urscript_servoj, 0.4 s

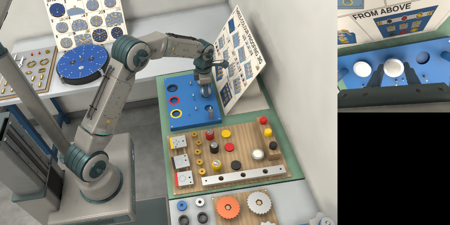R joints -43 44 -6 83 6 54 41, 517 375 53, -1 0 -100, -9 -100 0, 45. Torso joints 462. Base. Camera 400 -576 1037, -4 66 -75, 99 -10 -14
servoj([-0.7548, 0.7597, -0.1081, 1.4556, 0.0963, 0.9351, 0.7075])
rq_move(150)
set_torso([0.462])
set_base([0.000, 0.000, 0.0000])

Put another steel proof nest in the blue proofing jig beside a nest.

servoj([-0.7585, 0.7637, -0.1066, 1.4519, 0.0979, 0.9325, 0.7118])
rq_move(173)
set_base([0.000, 0.000, -0.0003])
